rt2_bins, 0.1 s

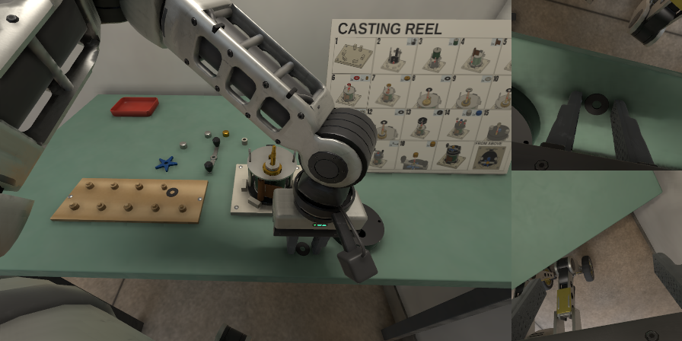R 400 -357 1075, 0 0 -100, 0 -100 0, 110. L 297 17 862, 0 0 -100, -36 93 0, 31. Base. Head 22 45. Camera 115 30 1204, 65 26 -71, 37 -93 0

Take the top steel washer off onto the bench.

0 128 128 128 128 128 128 0 128 129 137 128 128 128 184 128 128 128 128 128
